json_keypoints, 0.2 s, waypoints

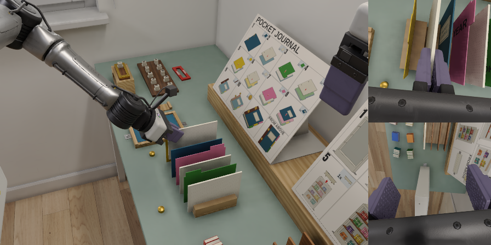R 544 33 543, -2 13 -99, 95 30 2, 94. L 421 461 143, 74 2 -67, 3 -100 0, 3. Base. Camera 229 -244 768, 23 75 -62, 96 -30 0
{"right": {"points": [546.2, 16.8, 662.1, 489.3, 15.5, 542.1, 597.9, 50.0, 544.3]}, "left": {"points": [332.4, 458.7, 222.9, 421.8, 449.5, 142.6, 421.1, 472.9, 142.5]}, "base": [0.0, 0.0, 0.000]}

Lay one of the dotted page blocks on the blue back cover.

{"right": {"points": [546.0, 16.6, 662.8, 489.1, 15.3, 542.8, 597.7, 49.7, 545.0]}, "left": {"points": [332.3, 457.8, 280.7, 421.8, 451.2, 200.5, 421.0, 471.2, 200.5]}}
